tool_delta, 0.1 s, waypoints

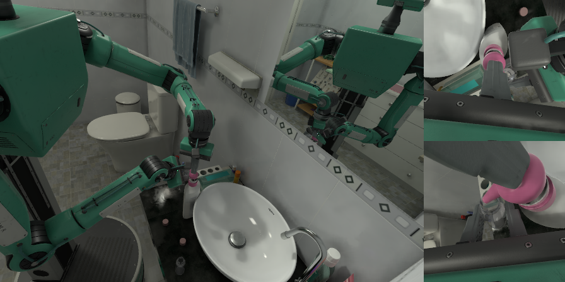R -18 673 660, 51 63 58, 36 46 -81, 30. L 9 594 608, -2 100 -7, -97 0 23, 0. Base. Camera 852, 8 60 80, 99 -13 0

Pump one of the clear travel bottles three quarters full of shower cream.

R501499499500500500494 L501500487500500498500 B500500500
